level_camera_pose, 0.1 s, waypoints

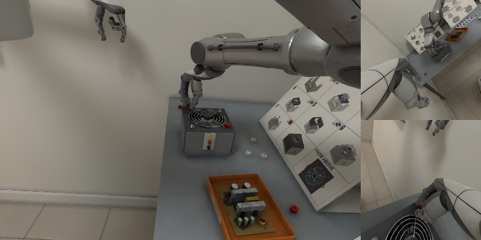R 51 327 667, -2 100 2, -56 -3 83, 9, tips 16 37 134, 26 62 135, 7 63 135, -11 45 62. L -226 166 832, 0 100 0, -100 0 9, 31, tips 13 -18 134, 16 -84 136, 7 -47 80, -11 -43 71. Base. Camera 438, 3 50 86, 100 -7 0
R513582417498600502444497583009t500500500i500500500m500500500r500500500 L444542458500600500400500509031t500500500i500500500m500500500r500500500 B500500500

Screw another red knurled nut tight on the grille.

R513582417499600504465496594000t500508498i499495498m500495498r500501499 L444541458500600500400500510031r500500499 B501500500
